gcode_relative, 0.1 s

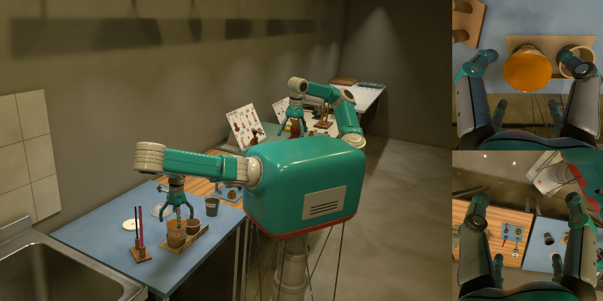R 282 -143 425, 0 0 -100, 0 100 0, 126, tips 0 -73 123, 72 0 123, 0 72 123, -72 0 123. L 243 429 131, 0 1 -100, 98 -19 0, 107, tips 0 60 124, 60 0 123, 0 -60 124, -60 0 124. Base. Camera -958 837 930, 83 -43 -37, -45 -89 4

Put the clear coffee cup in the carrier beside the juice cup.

T2 G91 G1 X-0.7 Y-0.2 Z5.8 A0.0 B0.0 C0.0 S107.3
